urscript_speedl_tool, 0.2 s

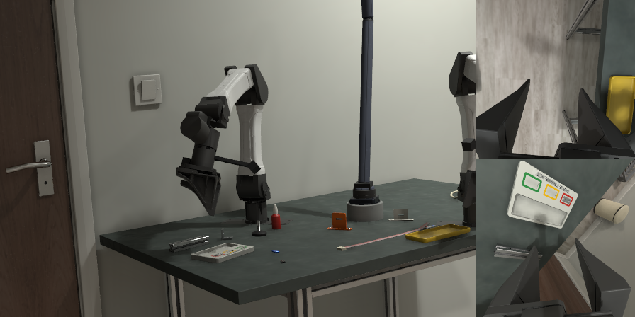R -88 347 1878, -24 88 -41, -3 -42 -90, 58. L 504 347 1703, -37 92 -15, -39 0 92, 75. Camera 1256, -1 12 99, 100 7 0

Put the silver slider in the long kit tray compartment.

speedl(in_tool([0.017, 0.071, 0.063, 0.00, -0.24, -1.18]), a=5) # right
rq_move(86) # right
speedl(in_tool([0.000, 0.000, 0.000, 0.00, 0.00, 0.00]), a=5) # left
rq_move(0) # left
